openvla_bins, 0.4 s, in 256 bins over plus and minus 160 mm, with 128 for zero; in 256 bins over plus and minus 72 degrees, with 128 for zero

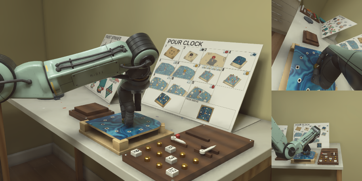R -27 97 877, -1 97 24, -16 -24 96, 8, tips 22 36 128, 24 74 130, 8 52 87, -13 48 77. Camera 1164, 0 -97 -24

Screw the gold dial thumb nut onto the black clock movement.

129 129 127 128 189 143 0 128 129 128 128 127 128 128 129 124 128 128 124
